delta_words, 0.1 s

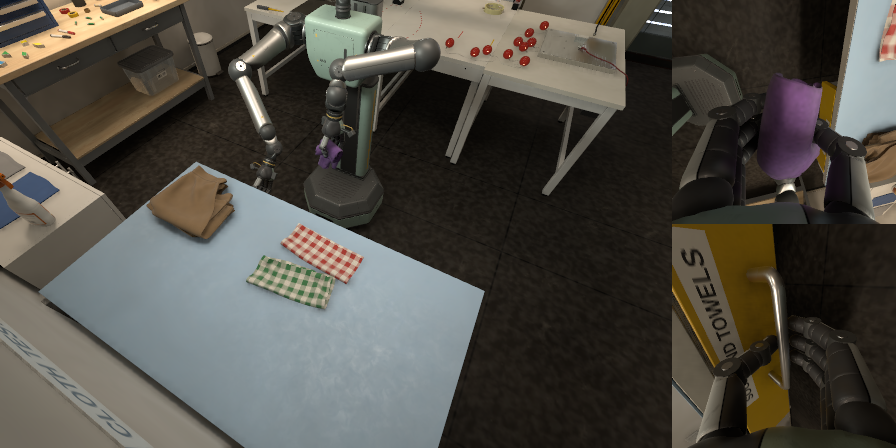R -365 1123 1014, -36 68 -64, 33 73 60, 11, tips 0 -14 145, 23 12 147, 0 14 146, -23 12 147. L -20 851 1005, -11 99 -13, -63 -17 -76, 24, tips 0 26 144, 23 -16 147, 0 -16 146, -23 -16 147. Base. Camera 1824, 0 80 60, 100 0 0

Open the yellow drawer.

R close 8t500505500i500495500m500496500r500495500 L right 0 close 2t500499500i500500500m500500499r500500500 B500500500
